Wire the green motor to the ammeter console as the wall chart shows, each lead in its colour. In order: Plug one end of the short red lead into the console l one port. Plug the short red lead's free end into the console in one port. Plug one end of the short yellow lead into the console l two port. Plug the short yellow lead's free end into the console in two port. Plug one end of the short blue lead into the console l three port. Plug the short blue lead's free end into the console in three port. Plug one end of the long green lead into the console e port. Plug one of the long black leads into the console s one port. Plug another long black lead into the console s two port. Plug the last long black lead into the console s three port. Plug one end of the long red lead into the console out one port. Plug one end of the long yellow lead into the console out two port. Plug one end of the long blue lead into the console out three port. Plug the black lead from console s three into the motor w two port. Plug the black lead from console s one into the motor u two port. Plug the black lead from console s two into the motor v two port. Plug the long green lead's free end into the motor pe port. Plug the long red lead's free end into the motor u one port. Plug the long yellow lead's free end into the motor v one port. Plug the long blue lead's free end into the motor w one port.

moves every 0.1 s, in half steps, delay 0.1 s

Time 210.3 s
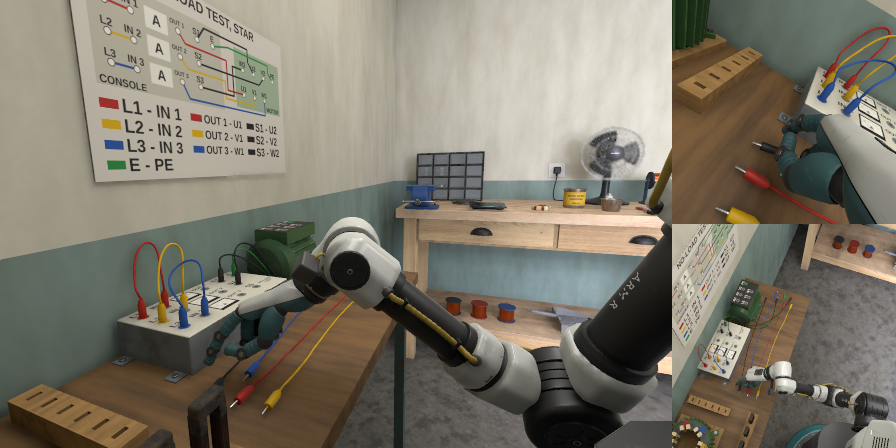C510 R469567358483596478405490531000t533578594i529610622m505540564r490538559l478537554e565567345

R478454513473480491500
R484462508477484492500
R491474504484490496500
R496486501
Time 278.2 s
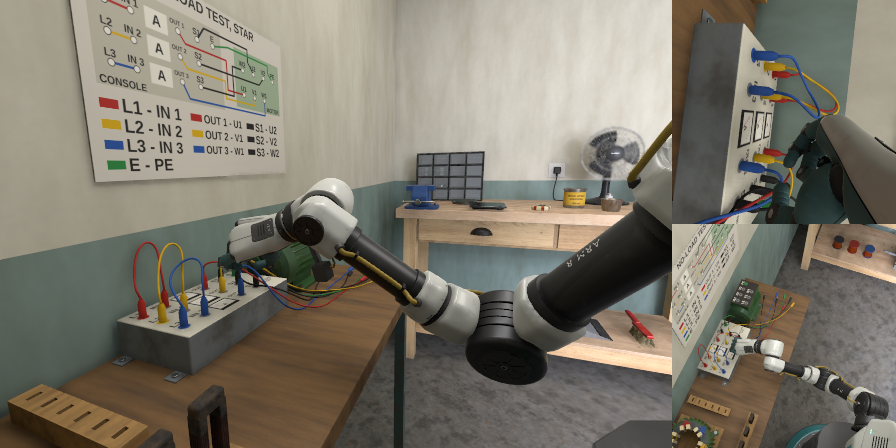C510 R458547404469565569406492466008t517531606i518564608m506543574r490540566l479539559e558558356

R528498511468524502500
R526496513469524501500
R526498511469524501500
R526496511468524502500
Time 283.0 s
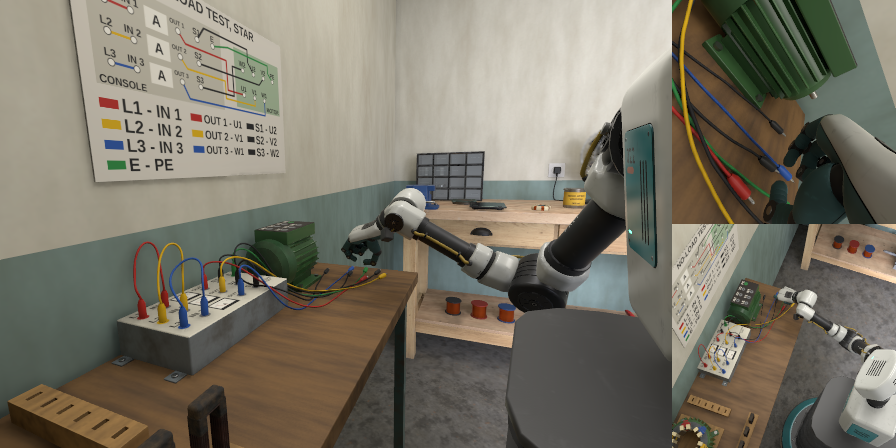C510 R516566473498592538409483537007t524534608i517569611m506543578r490540567l479539560e598558405

Rt523554470i509554485m499601515r492596531l481564537
Rt497548469i508527485m501577486r495590501l479578514
Rt491529479i505509492r498556478l486561488
Rt495510491i503502498m500507494l497522489
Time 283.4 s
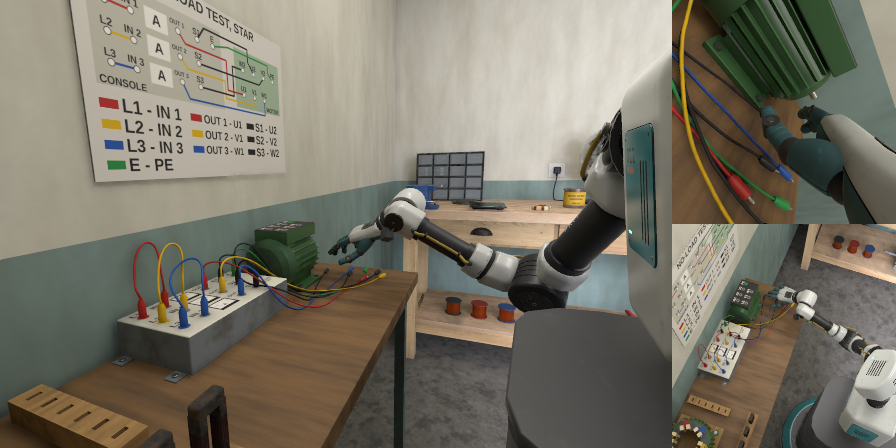C510 R516566473498592538409483537029t564597577i524638603m504644611r483632609l460606599e598558405

Rt496497505i503494506m500480511r500496502l501506495
Rt493487515i503486512m500424514r503446520l504479512
Rt484482519i502474518m501397477r506404496l512437507
Rt477481515i502480513m501420443r507410455l517422475
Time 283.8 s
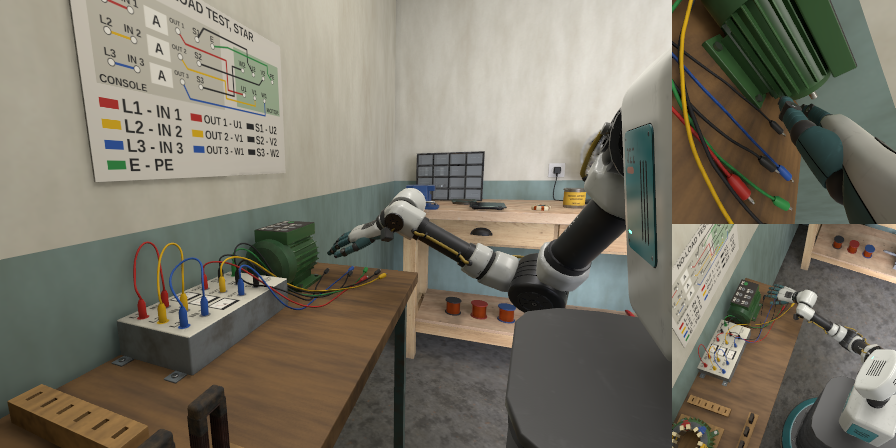C510 R516566473498592538409483537013t557598580i527633607m504619622r483626612l460614594e598558405

Rt480487507i501488507r501450442l514445452
Rt488494502i500493503r500490462l508482458
Rt497498500m500501493r501501486l503499485
Rt500499500m500501497r501501494l501501495
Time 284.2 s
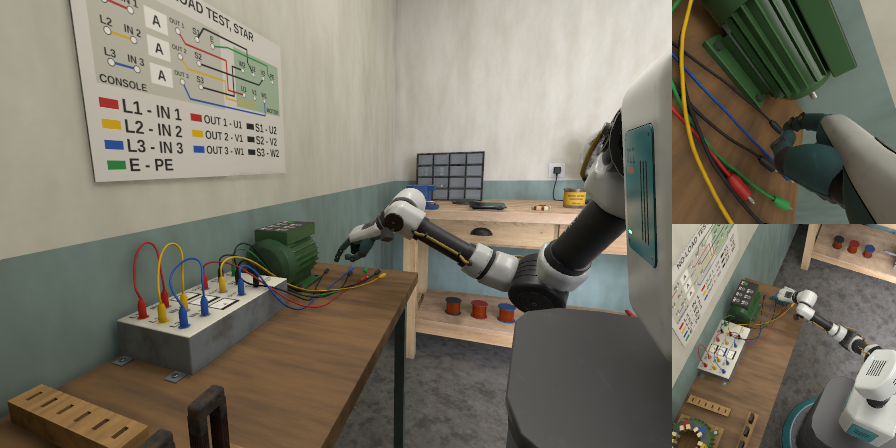C510 R516566473498592538409483537000t533579594i529613620m505540567r490537565l478537559e598558405

R494500500l500500498
R484504508r500500498
R469508519t500499500l500500499
R453514530t499499500
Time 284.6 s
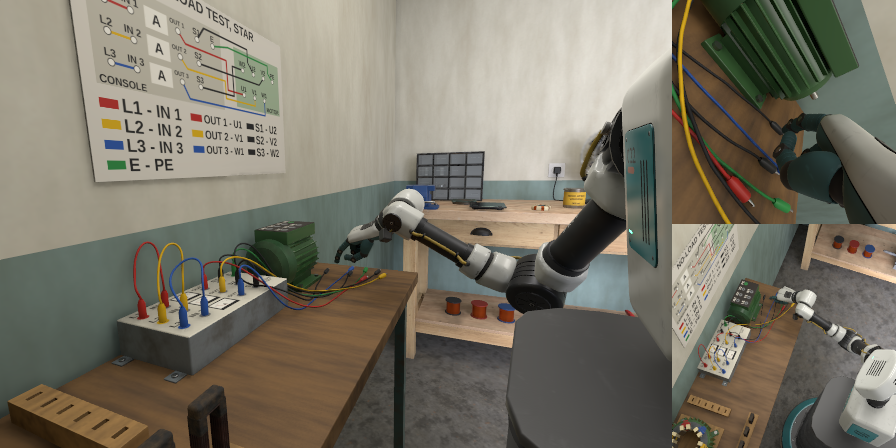C510 R515567474498593538409483538000t533579594i529610621m505541564r490538559l478537555e596559404

R449518531
R457520524
R474520514501500502500
R490522506
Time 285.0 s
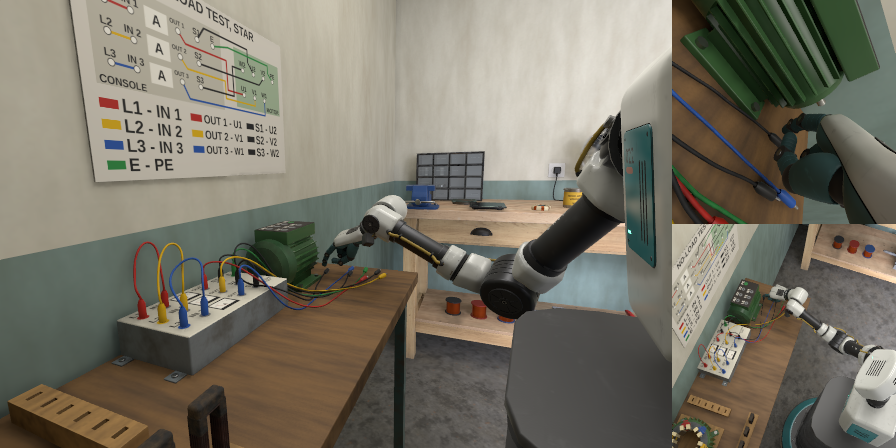C510 R505571481498593538409483537000t532578594i529610621m505541564r490538558l478537554e582558403

R502520499
R508516494
R515506491
R521502489
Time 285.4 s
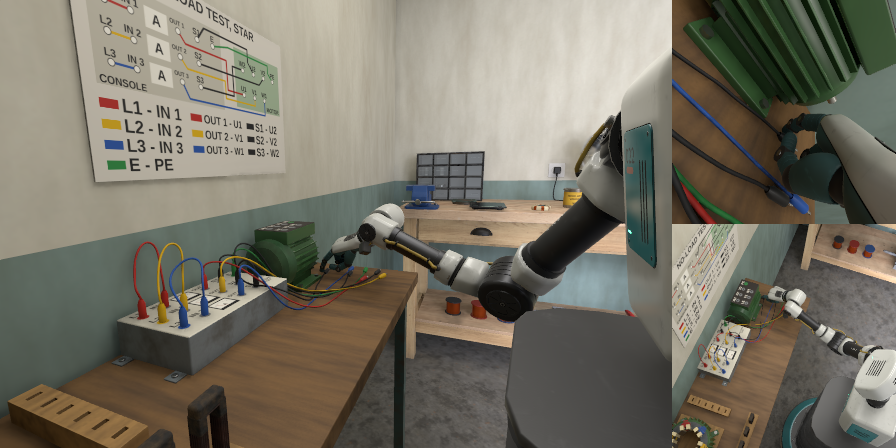C510 R505575481497592538409482537000t532578594i529611621m505541564r490538558l478537554e583559402

R523492489
R521480491
R512466493500496498500
R503458495503490497500
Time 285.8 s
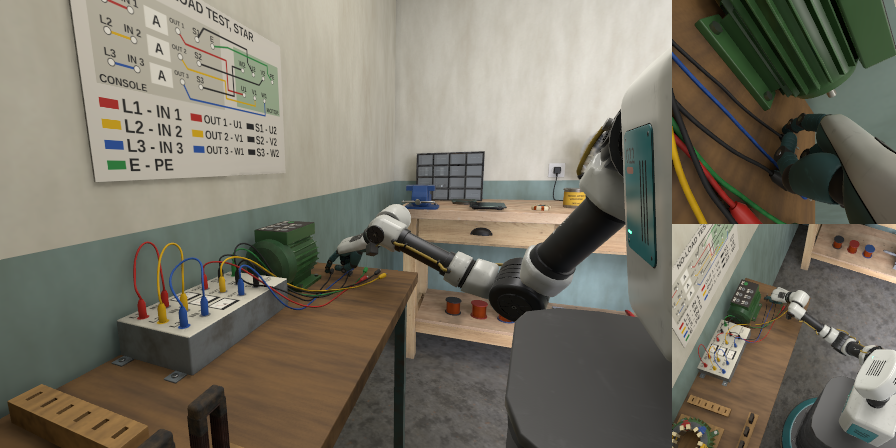C510 R509575479497592538409482537000t532578594i529610621m505541564r490538558l478537554e588559402

R496456499506480493500
R496466499508472492500
R496470499509466490500
R497474497509464490500
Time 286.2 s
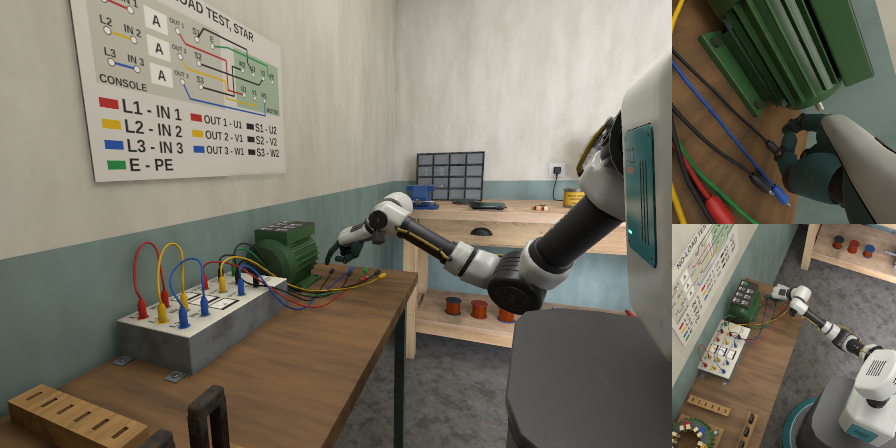C510 R509568479496591541404485525000t532578594i529610621m505541564r490538558l478537554e589556406

R497474497509464490500
R498474500511464490500
R498474500511464490500
R496472499509464490500
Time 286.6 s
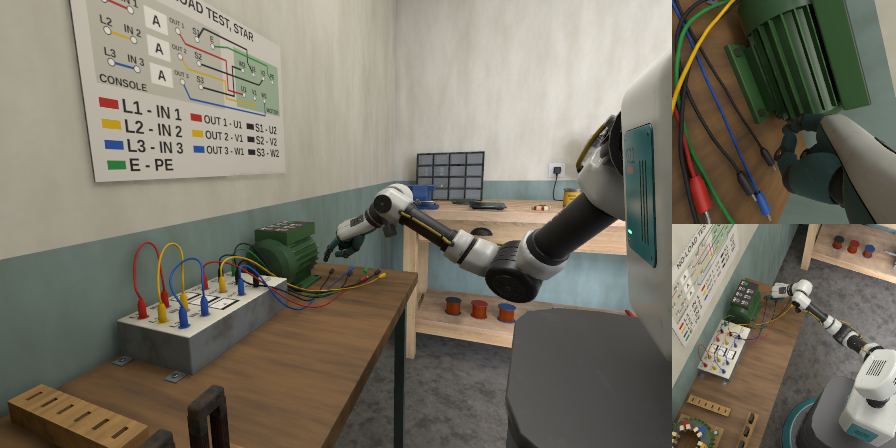C510 R508563480492589546400491499000t532578594i529610621m505541564r490538558l478537554e590552411

R497476497509470490500
R499480498506476493500
R500488498503484495500
R500490498
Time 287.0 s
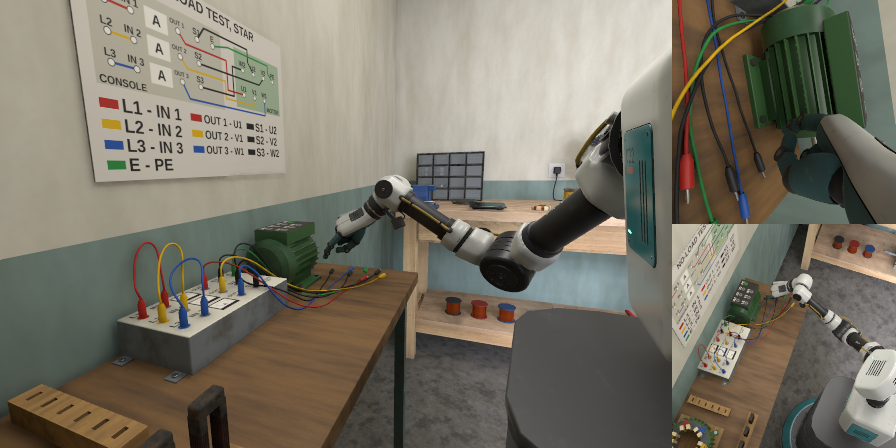C510 R507559480487587548403499477000t532578594i529610621m505541564r490538558l478537554e588548414

hold
hold
hold
Rt500498502i499500500
Rt499485515i496499501m500500502r500500501
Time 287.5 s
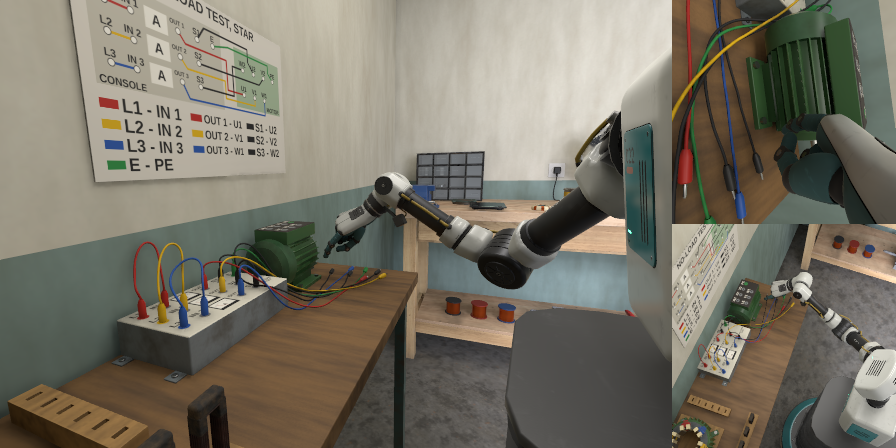C510 R507558480487586549403500474000t532578594i529610621m505541564r490538558l478537554e588547415

Rt494456530i492497502m501501505r500500502l500500501
Rt488431529i489496502m501502507r500501505l501500501
Rt486428514i491495502m501501506l501501504
Rt488456502i494498501m500502505
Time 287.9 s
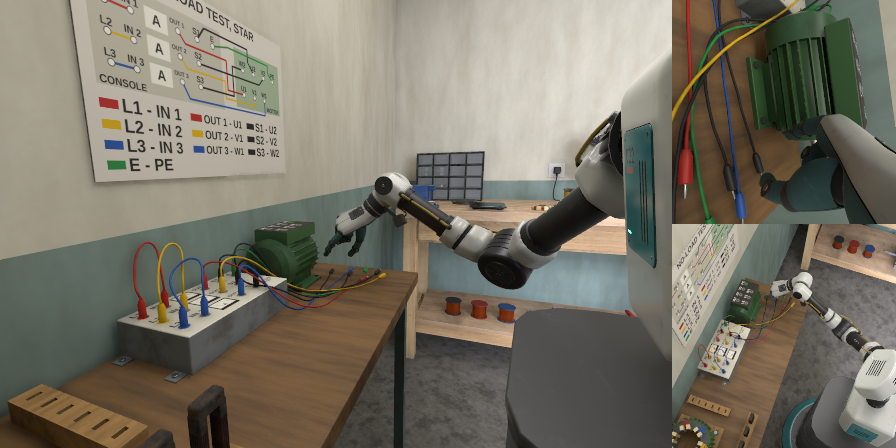C510 R507558480487586549403500474033t525526627i519607623m506542569r490538562l478537555e588547415

Rt493475496m500502504r500500502
Rt496489497r500501502l500501502
Rt499493498
R498500500t499512500i500489502r500501502
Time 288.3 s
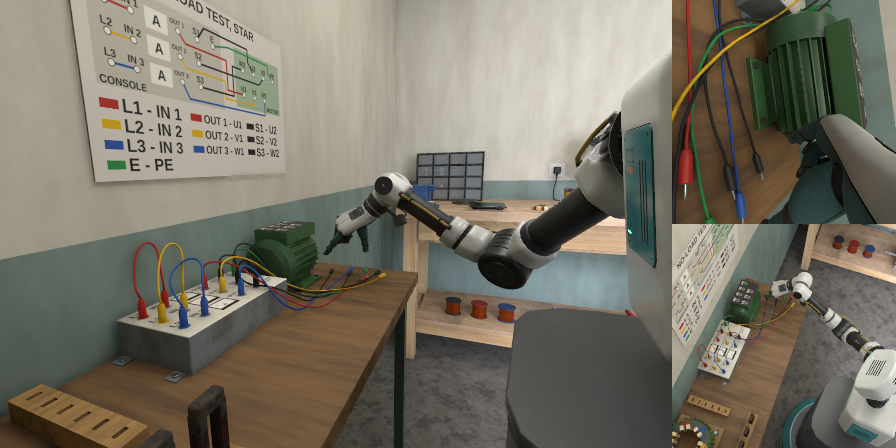C510 R507558480487586549403500474069t515490624i515606624m506544574r490539565l478539559e588547415

R492506500t500515499r500501501
R483514504t500514498i500487501
R475522508t500509492i500489493
R473524508t501512484i500489489
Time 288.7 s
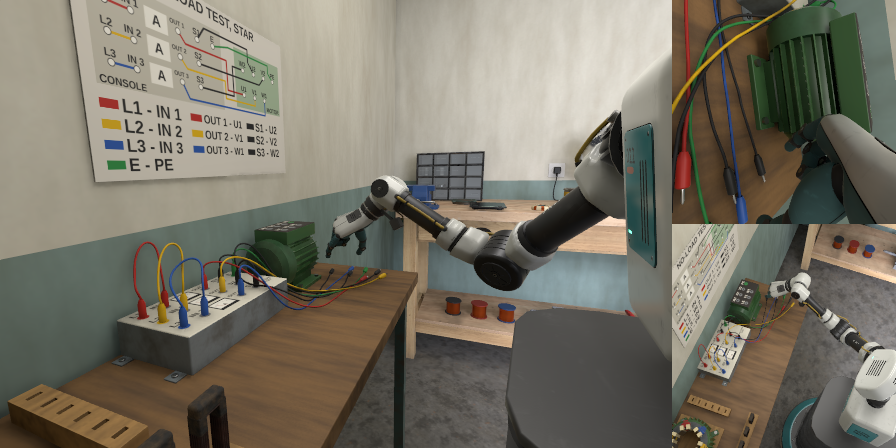C510 R504562481487587548403500474045t515506621i515589625m506544574r490540566l478539560e583548414

R480520505i501489483
R487510501t501511490i501490488
R496500501t500510496i501490493
Rt501510499i501490499
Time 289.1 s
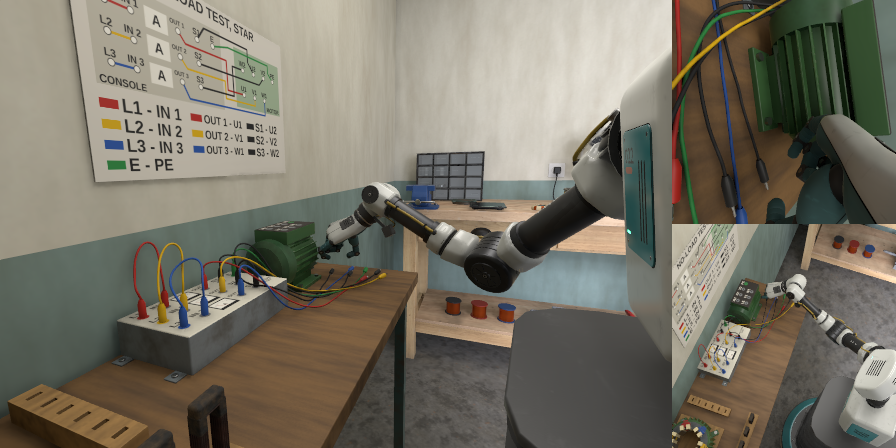C510 R500565482487586548403500474026t517518607i516576608m506544574r490540566l478539560e580548412

Rt501509500i502488500
Rt501506500i501495500
Rt501504500i501495500
Rt500499500i500499500
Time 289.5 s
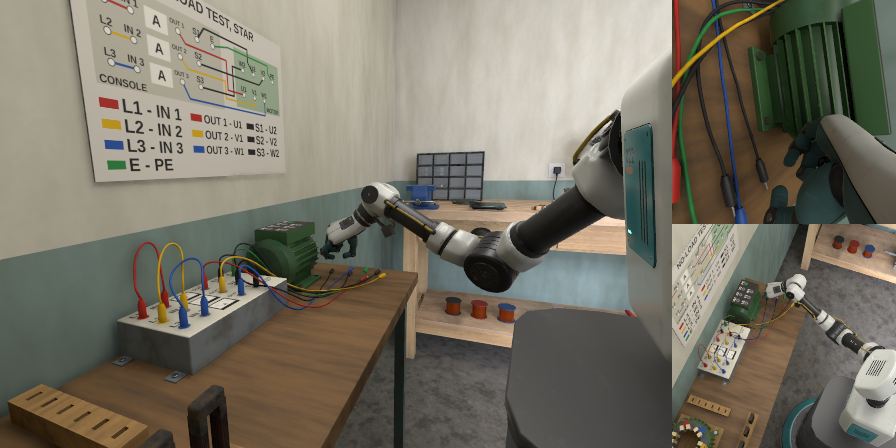C510 R500565483487586549403500474010t518529607i518565608m506544574r490540566l478539560e579548412

Rt499500498i501491497m500500499r500500499l501500499
Rt499500500i500499500m500499500r500500501l501500500
Rt500506497i501494497m500500499r500500499l500500499
Rt500502500i499503501m500500501r500500501l500500501
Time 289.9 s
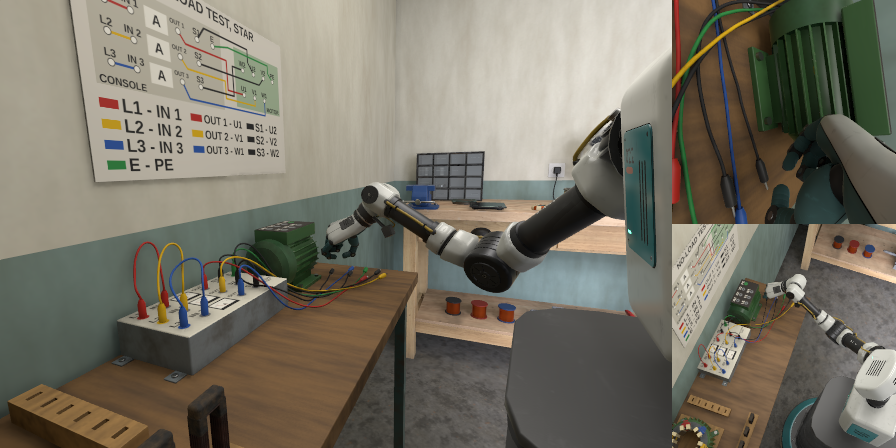C510 R500565483487586549403500474006t517530606i518561607m506543574r490540566l479539559e579548412

hold
hold
hold
R496504499500498500500
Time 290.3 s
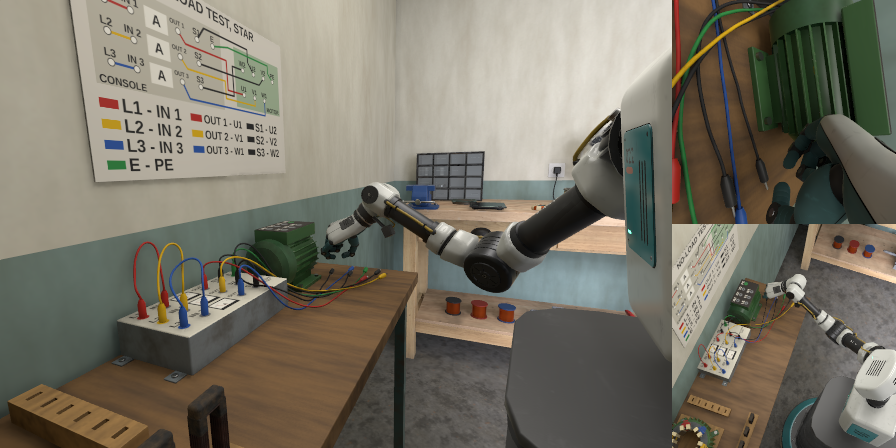C510 R500565483487586549403500474007t517531606i518563608m506544575r490540566l479539560e579548412

R489512501500494500500l500500499
R482524506500490500500
R477530511500488500500
R477532509500490500500
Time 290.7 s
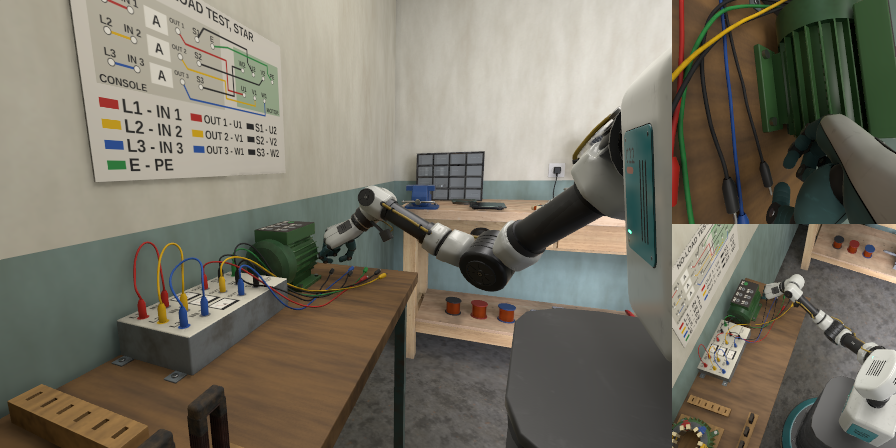C510 R498570484484587547405500468006t517531606i518561607m506544575r490540566l479539559e576547412

R480530507502494500500
R483530504i499504501
R489522501
R496512499500502500500
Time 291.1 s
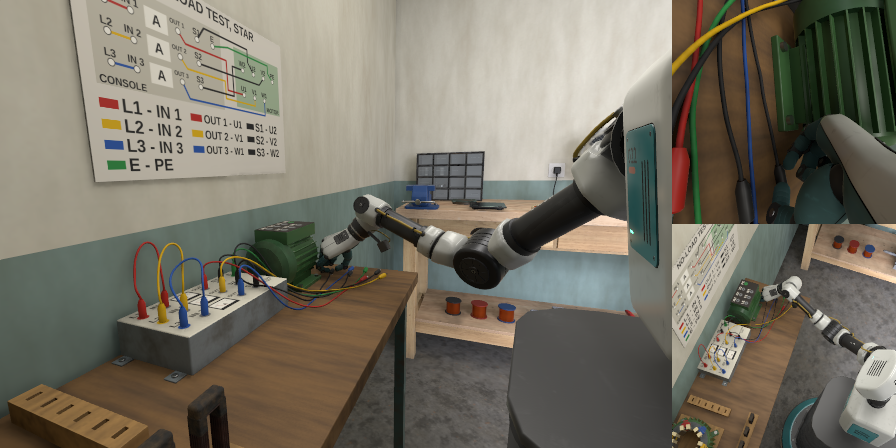C510 R495577485482586547407500464006t517531606i518562608m506544575r490540566l479539559e573546412

R500506498t500504501i500496501
R500506498i500496501
hold
R500508498t501503500i501495500
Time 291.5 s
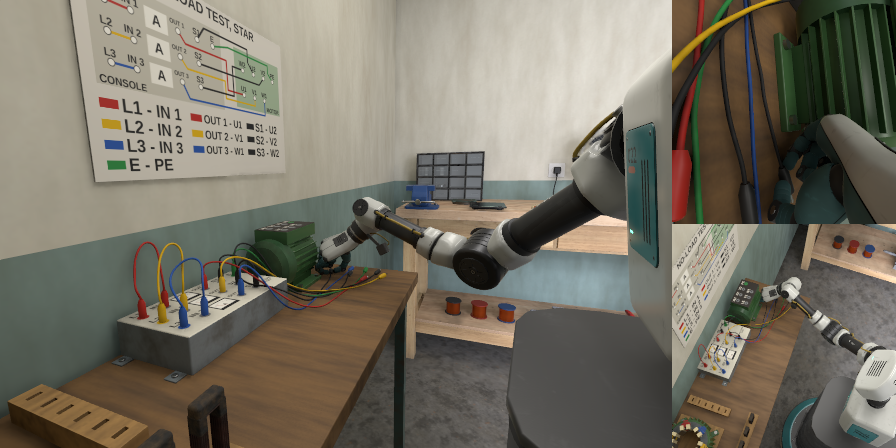C510 R495577485481586547407499465002t517534606i518560607m506543574r490540566l479539559e573546412

Rt501498500i500499500
Rt501501498i500497499m500500499r500500499
Rt502505497i501494497m500500497r500500497l501500497
Rt502508496i502492496
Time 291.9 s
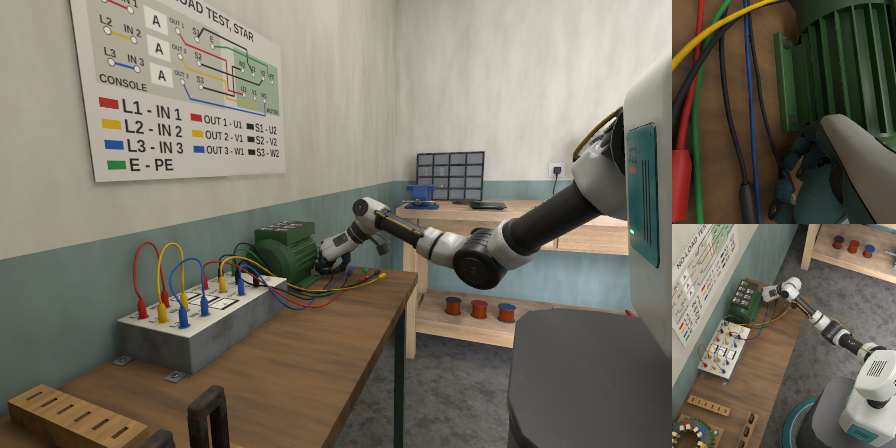C510 R494577485481586547406499465001t517534605i518559607m506543573r490540566l479539559e573546412

R503502497t502512494i502489495m500500497r500500497
R503496497t502512494i502489495m500500497r500500497l501501497
R503482495499502498500t502514493i502488494m500500497r500500497
R504464493496504499500i503487494m500500497r500500497
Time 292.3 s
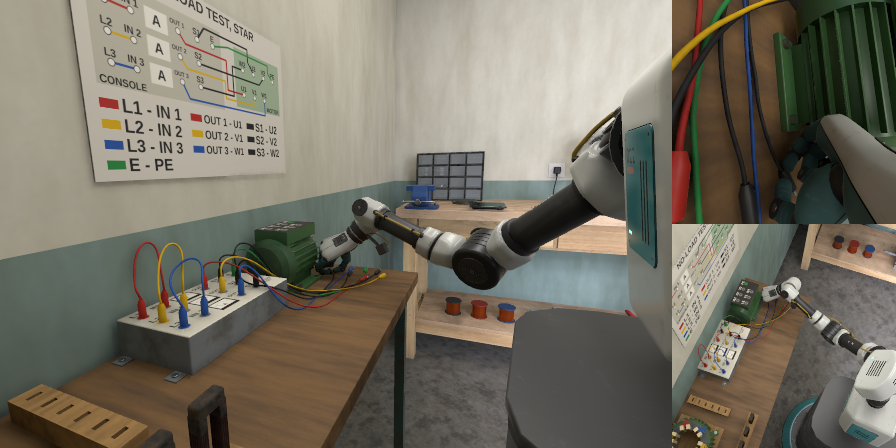C510 R494577485482586547406499465000t517535606i519558606m507543569r490540562l479540555e573546412

R503442488491508502500t502513493i502488494m500500497r500500497l500500498
R503426480486512507500t502512494i502491495m500500497l500500498
R498412473479518511500t502514492i502490494m500500497r500501497l500500498
R494406468472524514500t502516491i502489492l500501498
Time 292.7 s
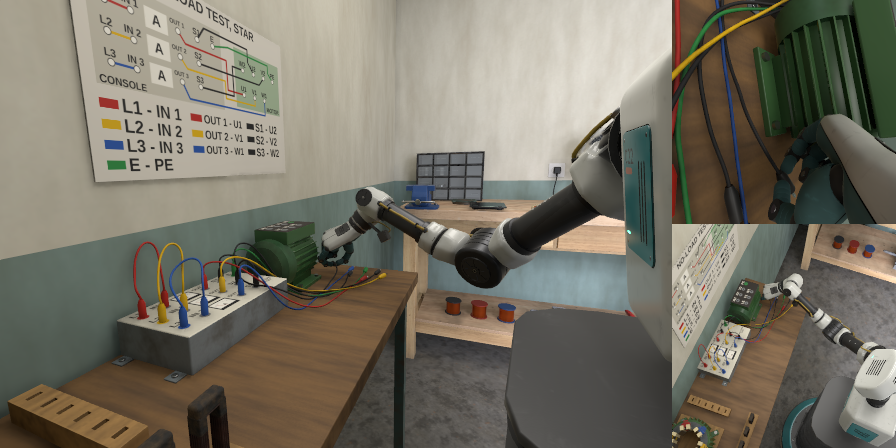C510 R497568482483589542405496470001t517534607i519555608m507543566r491540559l479540553e575546413

R492416467468526513500t502516490m500501498
R496430468467526508500t502514492i502489493r499501499
R497432470469526509500t502509495i500493495r499501499l500501499
R495434470468524511500t502506497i498495496m500501499
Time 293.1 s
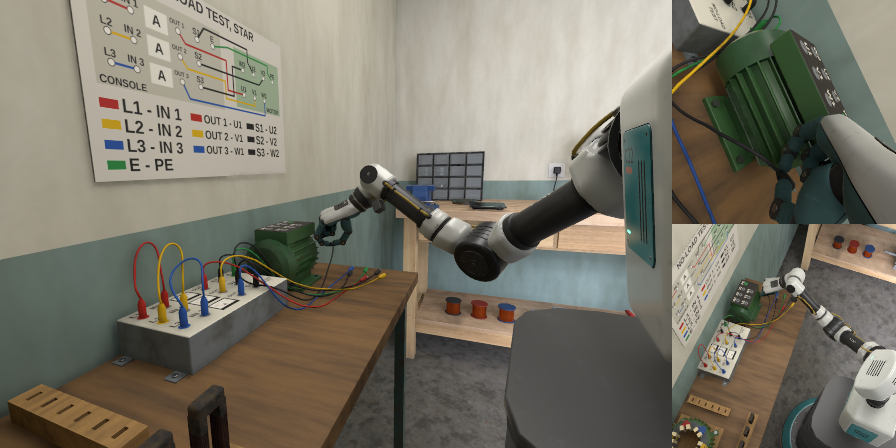C510 R495553475482595525402484490000t516535606i522556608m507544563r490541557l479541551e576543415

R491438471468524511500r500502499
R486442472470524511500
R482446473471522509500
R480450474469522509500
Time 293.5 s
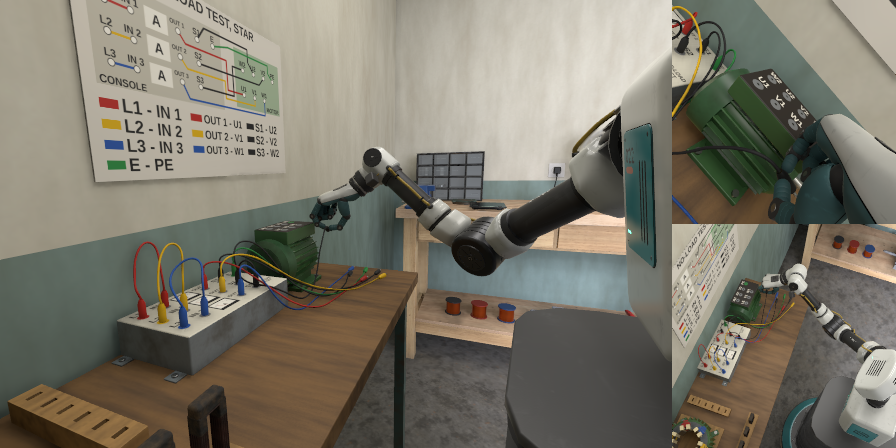C510 R492541470477597507403476511001t517534606i519557607m507545562r490543556l478542550e575541416

R477452478468524511500
R475458477470524511500
R470460478470524511500
R466462479471524509500
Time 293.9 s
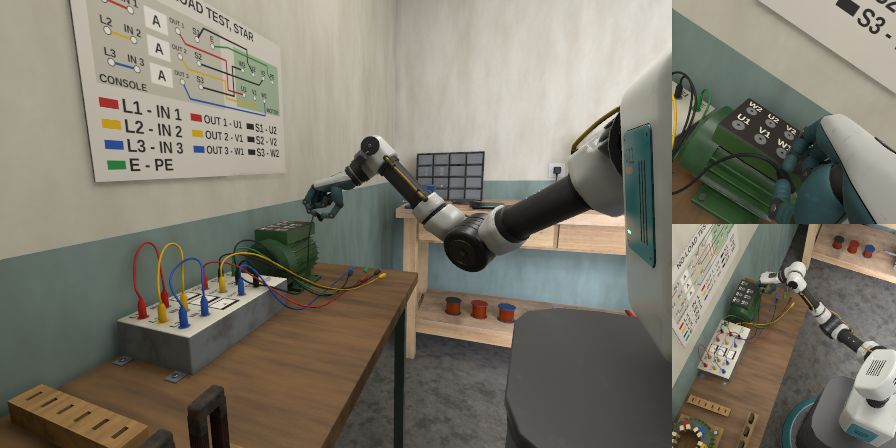C510 R486532464469594489410474534001t517534606i519557607m507545562r490543556l478542550e569538416

R464466481471524509500
R462470480470524511500
R459472484470524511500
R456476485470522511500
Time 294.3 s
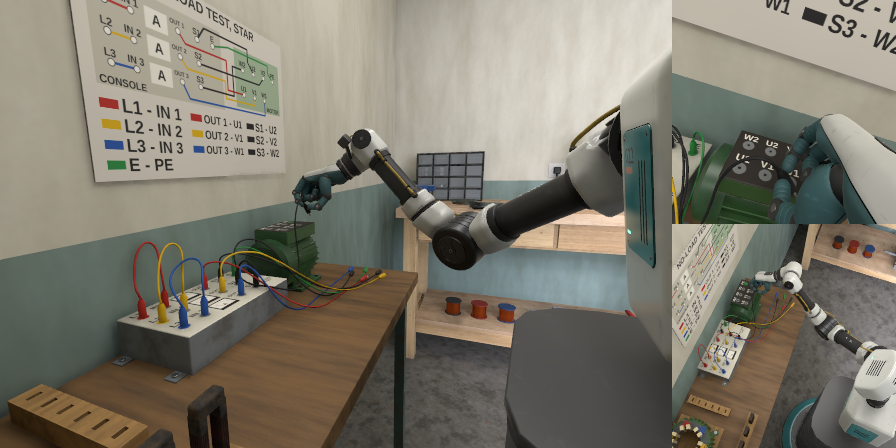C510 R479526461460589477418477552001t517534606i519557607m507545562r490543556l478542550e564537414

R452480486471522509500
R448484485471524509500
R446486487470524511500
R443490488470524511500
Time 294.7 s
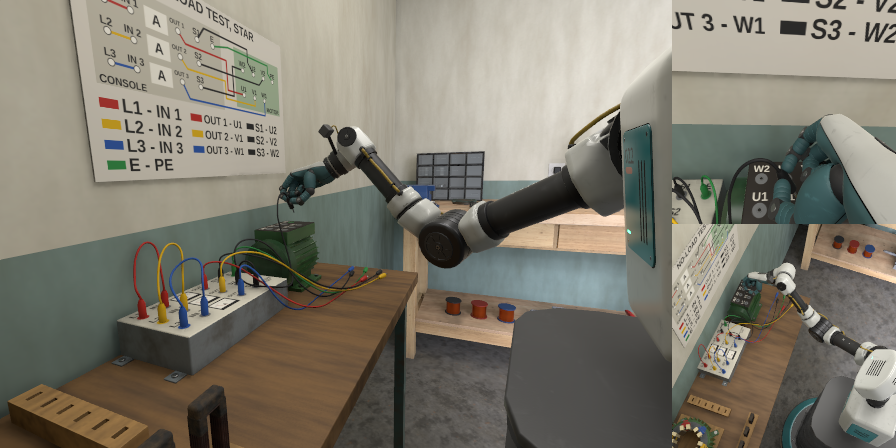C510 R467523458448578465431486571001t517534606i519557607m507545562r490543556l478542550e554535409

R442492492471524509500
R440494491473522510500
R449498491477518509500
R465498493484514506500
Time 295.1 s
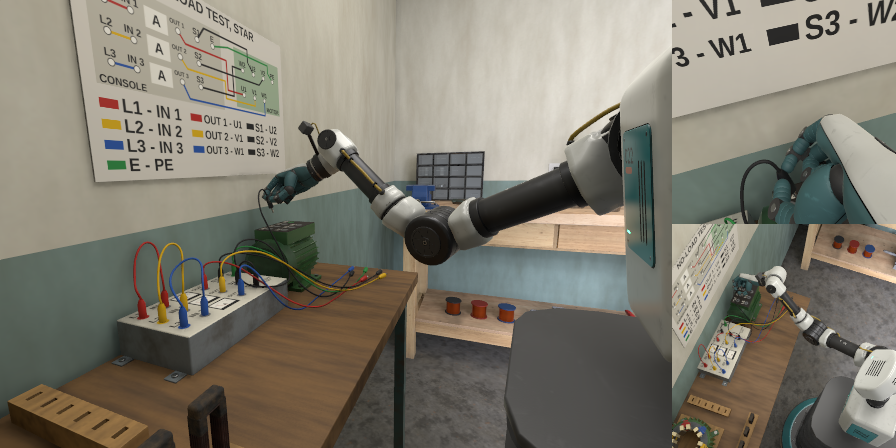C510 R455522457439568460442496581001t517534606i519557607m507545562r490543556l478542550e548532406

R481496495491508504500
R493496496496504501500
R499496498500502500500
hold
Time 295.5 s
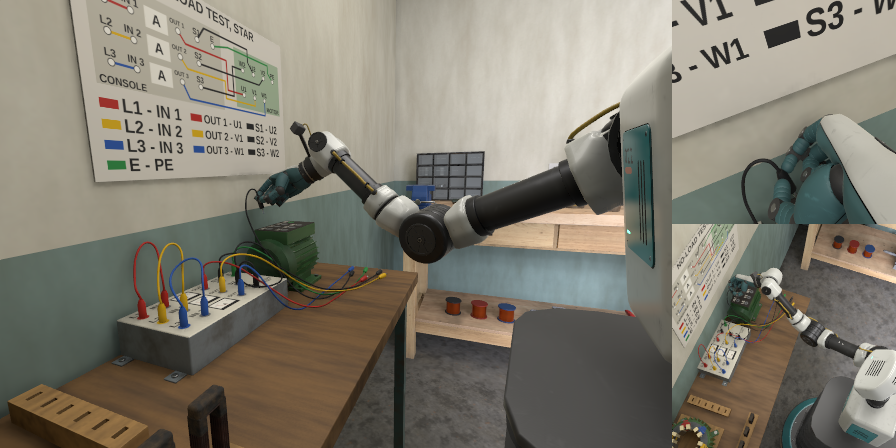C510 R451522456435564459446500584001t517534606i519557607m507545562r490543556l478542550e545531404

R501496496
R503498497
R507506496500500502500
R514516495499500504500
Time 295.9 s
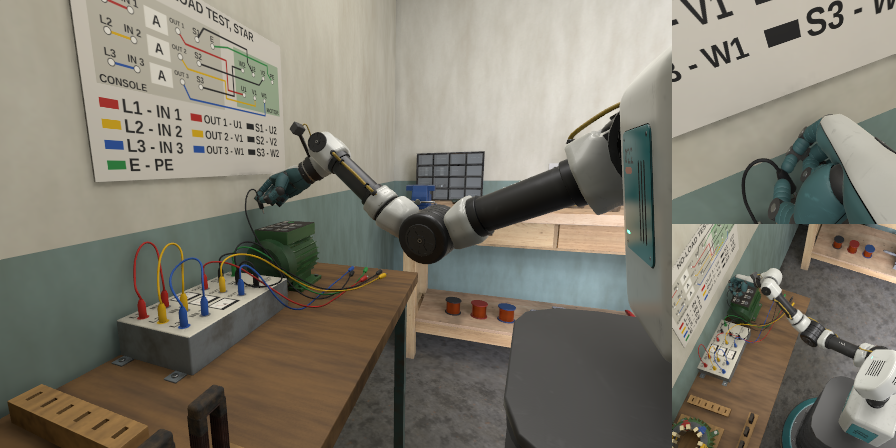C510 R451522456435564459446499584001t517534606i519557607m507545562r490543556l478542550e545531404

R517526496499500506500
R519528497499500506500
R519526497
R516522496499500504500
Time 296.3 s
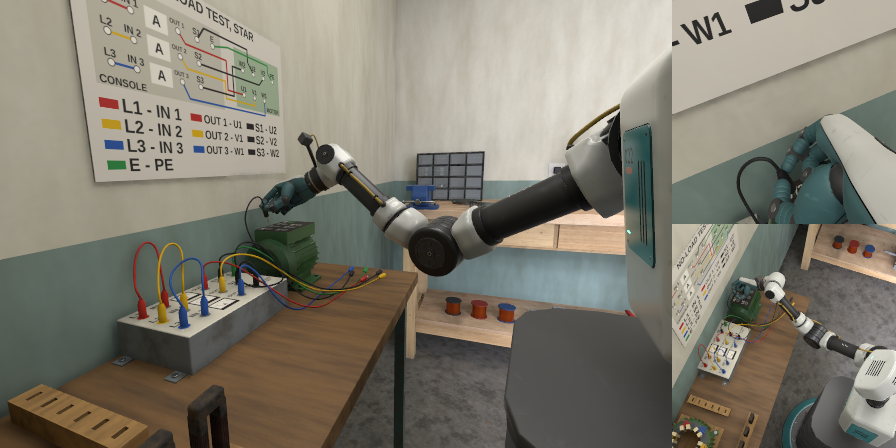C510 R455528456433561459446498584001t517534606i519557607m507545562r490543556l478542550e549537404

R507516496
R501510496
R496504499
R496504499
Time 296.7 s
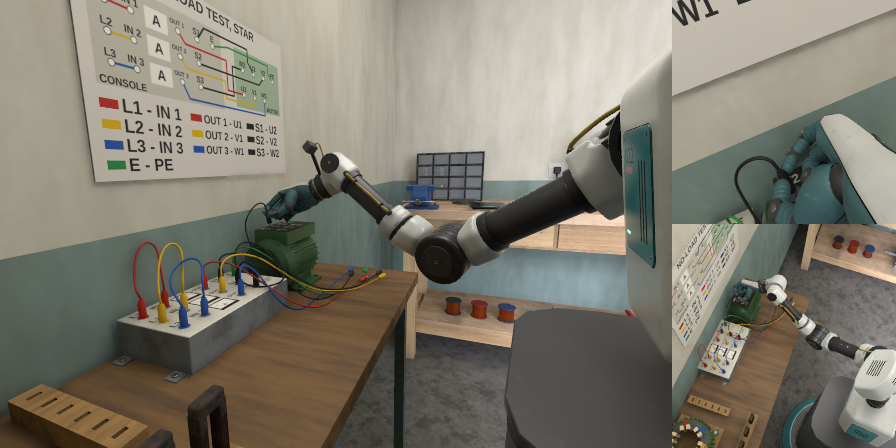C510 R456531456432560458447498584001t517534606i519557607m507545562r490543556l478542550e553541403

R499504498
R500504498500500498500t499507497i501494497
R504504499507500489500t499509496i501492496
R510500502513500483500t500510495i502491495
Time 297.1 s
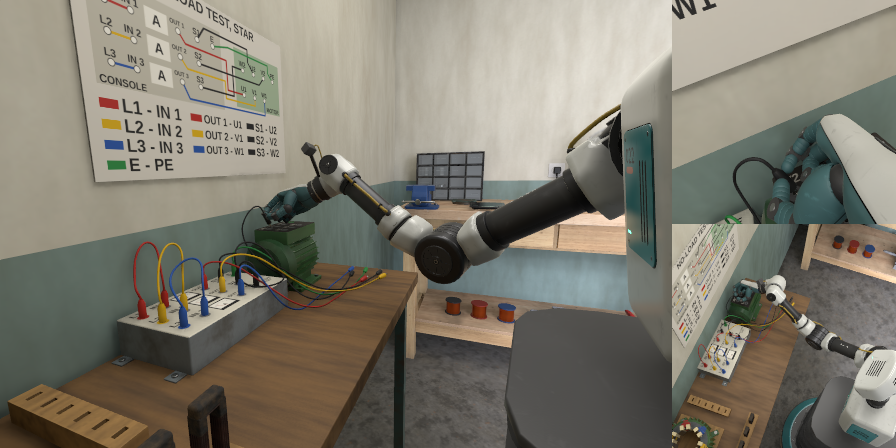C510 R456533456434563459446498584001t517534607i519556607m507545562r490543556l478542550e552540403

R508496500510500486500t500507497i501495497
R505500497506500493500
hold
Rt501507496
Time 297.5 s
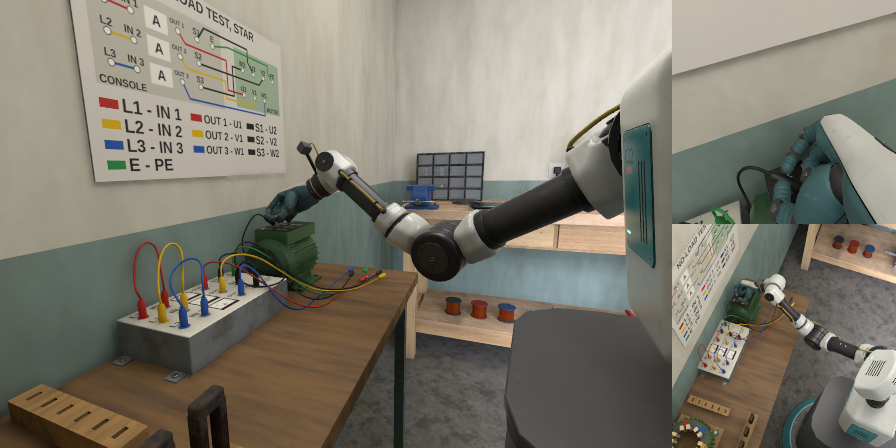C510 R457534457438569462446498584001t517534607i519556606m507545562r490543556l478542550e550539403

hold
hold
R500502498
R502510499
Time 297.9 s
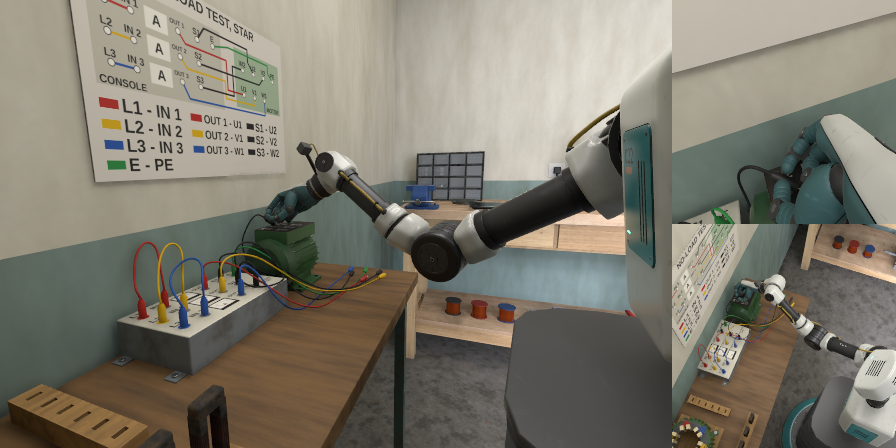C510 R457534457438569462446497584001t517534607i519556606m507545562r490543556l478542550e550539402

R504514499
R504512499
R502508499t501508495
Rt501510494i501494497
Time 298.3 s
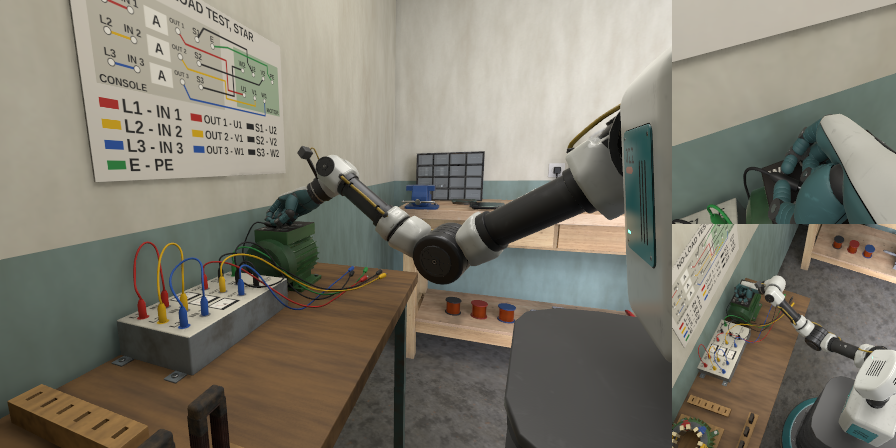C510 R457536457438569463446497584001t517534607i519556606m507545562r490543556l479542550e551540402

R500506498498500500500t501511493i501493497
Rt502513492i502491496
Rt502515491i502490495
R501502496t502516490i502489494
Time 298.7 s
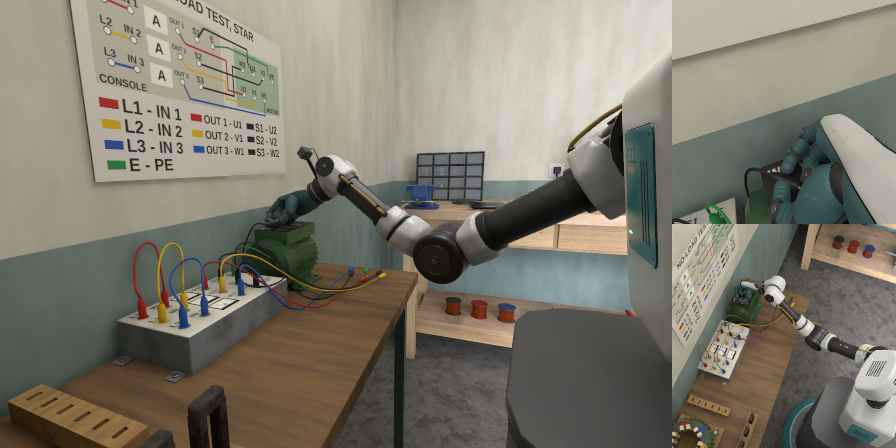C510 R457536457438569463446497584001t517534607i520555606m507545562r490543556l479542550e551540402

R503498497t502518490i501488494
R504494499501498496500t502518489
R508490500506494491500
R510488500510490484500
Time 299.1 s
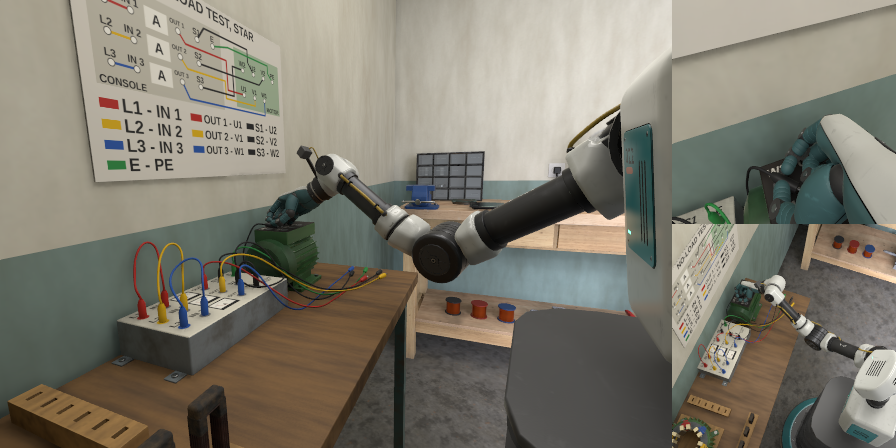C510 R458536457440571463445498584001t517534608i519554606m507545562r490543556l479542550e551540402

R514488501515486479500t502515490i501493498
R514492503518484476500t501510493i500497500
R514498503521484474500
R514502503521484472500
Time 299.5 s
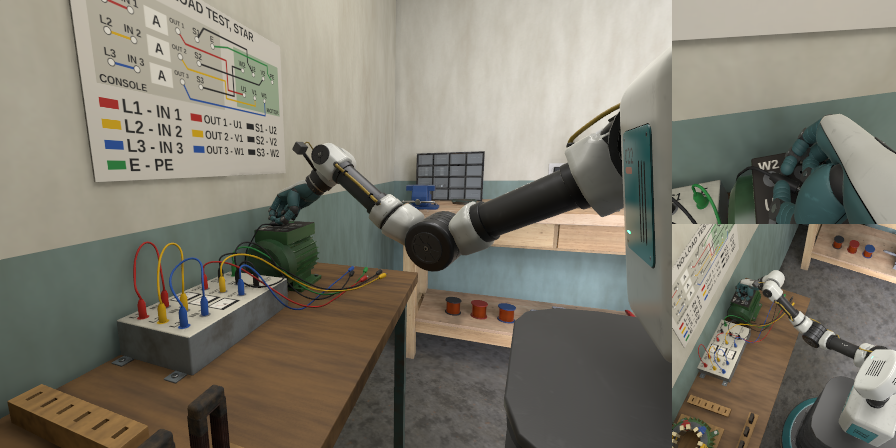C510 R461536459458584467436498577001t516534608i519556607m507545562r490543556l478542550e547533404

R512506503519486474500i501495498
R510506500516488477500
R508502500512492484500
R506502500508494492500t501504499i501496498
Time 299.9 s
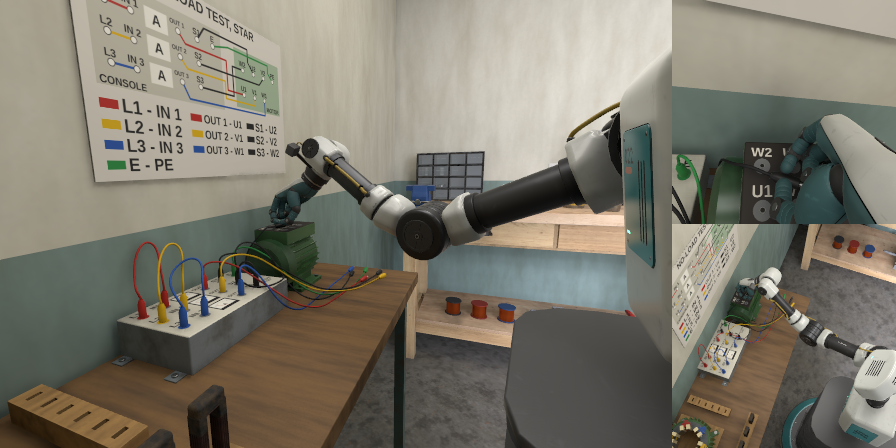C510 R464537460473593474430500571000t517536606i518557609m507545562r490543556l478542550e544529403

R502502499503498497500t500500501i500499500
R502500499500500498500t500497501i500502500
Rt499495500i499504499
Rt500493501i499507499m500499503r500499502l500499501
